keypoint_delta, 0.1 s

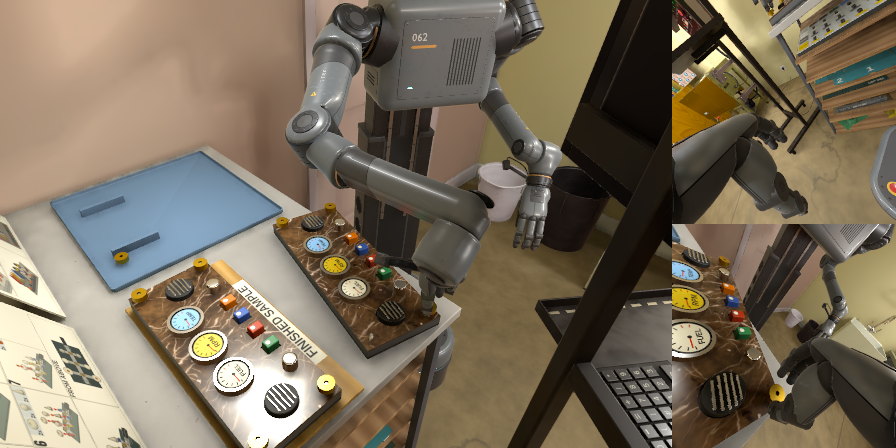R 182 590 564, 2 100 0, 37 0 93, 35, tips 17 21 123, 26 72 125, 6 72 124, -13 40 66. L 524 751 969, 0 100 0, 27 0 96, 80, tips 17 2 123, 28 -94 124, 6 -95 125, -17 -96 121. Base. Camera 1533, 1 60 80, 100 -1 0

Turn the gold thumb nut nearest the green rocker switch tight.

R501499499523500492472500509t500500500i500500500m500500500r500500500 L500500500501500504499500496t500500500m500501500r500500500 B500500500
